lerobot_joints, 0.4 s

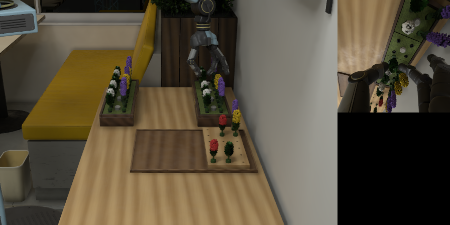R joints -1 68 -12 71 5 44 4, 862 -128 155, -4 -14 -99, 98 -20 -1, 24, tips 0 -26 175, 30 96 176, 0 22 177, -30 94 176. Torso joints 748. Base. Camera -224 -1707 780, 46 80 -39, 87 -50 0
{"j1.pos": -0.7, "j2.pos": 67.9, "j3.pos": -12.4, "j4.pos": 70.7, "j5.pos": 4.8, "j6.pos": 43.7, "j7.pos": 4.1, "grip.pos": 16, "thumb_x.pos": 0.0, "thumb_y.pos": -25.6, "thumb_z.pos": 175.3, "index_x.pos": 30.3, "index_y.pos": 95.6, "index_z.pos": 175.6, "middle_x.pos": 0.0, "middle_y.pos": 21.8, "middle_z.pos": 177.1, "ring_x.pos": -30.3, "ring_y.pos": 94.5, "ring_z.pos": 176.4, "t1.pos": 748.0, "forward.pos": 0.0, "left.pos": 0.0, "turn_left.pos": 0.0}

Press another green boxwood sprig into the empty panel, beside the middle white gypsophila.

{"j1.pos": -0.6, "j2.pos": 70.3, "j3.pos": -12.3, "j4.pos": 68.8, "j5.pos": 4.8, "j6.pos": 43.7, "j7.pos": 4.4, "grip.pos": 6, "thumb_x.pos": 0.0, "thumb_y.pos": -17.4, "thumb_z.pos": 173.0, "index_x.pos": 30.3, "index_y.pos": 95.2, "index_z.pos": 175.8, "middle_x.pos": 0.0, "middle_y.pos": 9.7, "middle_z.pos": 172.7, "ring_x.pos": -30.3, "ring_y.pos": 94.5, "ring_z.pos": 176.3, "t1.pos": 748.0, "forward.pos": 0.0, "left.pos": 0.0, "turn_left.pos": 0.0}
